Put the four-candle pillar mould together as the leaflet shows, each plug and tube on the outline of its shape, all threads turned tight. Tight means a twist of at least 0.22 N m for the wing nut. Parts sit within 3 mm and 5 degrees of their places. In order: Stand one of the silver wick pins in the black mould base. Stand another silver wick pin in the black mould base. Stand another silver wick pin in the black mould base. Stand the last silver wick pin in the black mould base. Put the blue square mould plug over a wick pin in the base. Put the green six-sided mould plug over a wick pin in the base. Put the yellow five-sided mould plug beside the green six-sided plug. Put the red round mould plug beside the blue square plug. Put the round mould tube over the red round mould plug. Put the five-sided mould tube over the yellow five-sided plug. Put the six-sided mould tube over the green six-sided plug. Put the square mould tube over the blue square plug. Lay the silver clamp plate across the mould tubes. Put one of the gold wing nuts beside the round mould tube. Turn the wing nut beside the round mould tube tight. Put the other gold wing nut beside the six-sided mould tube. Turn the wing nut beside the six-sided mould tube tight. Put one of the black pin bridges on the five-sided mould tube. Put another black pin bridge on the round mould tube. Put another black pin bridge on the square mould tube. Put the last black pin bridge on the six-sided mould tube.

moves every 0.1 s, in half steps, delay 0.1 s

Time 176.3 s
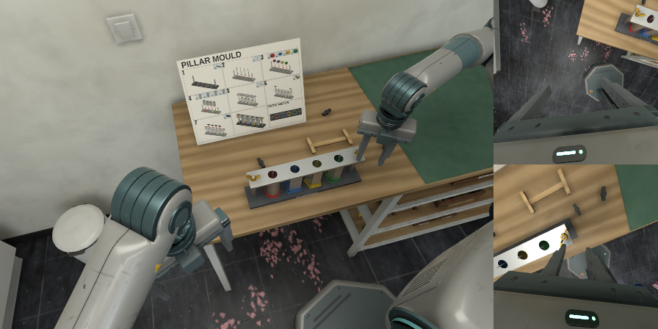C556 R580689377500600500596500472049e652624420 L470642287500600500579500562128e442610216

R491500559500468502500
R504500565500468500500
R516498565500468500500
R528498555500468500500
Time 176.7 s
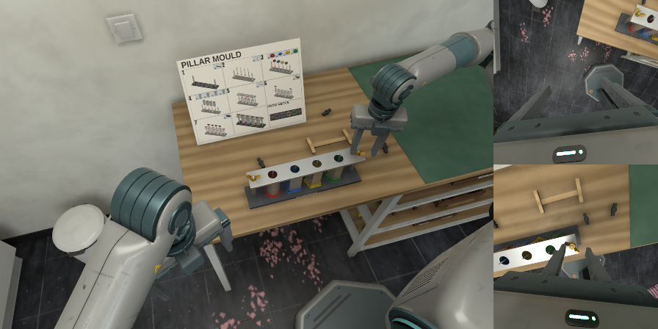C556 R578689387500600499600500491050e657625419 L470642287500600500579500562128e442610215

R534500540502468500500
R539500520502468500500
R542500500502468500500
R541498484500468500500e532498491
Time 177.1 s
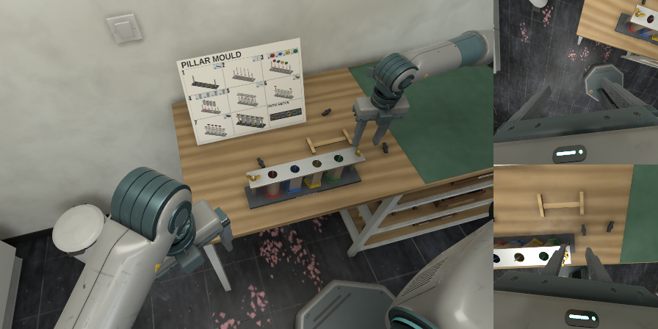C556 R582689393500600499600500507050e663626418 L470642287500600500579500562128e442610215

R533498467500468500500e521494493
R523498455500468500500
R510500449500468500500
R495498453500468500500
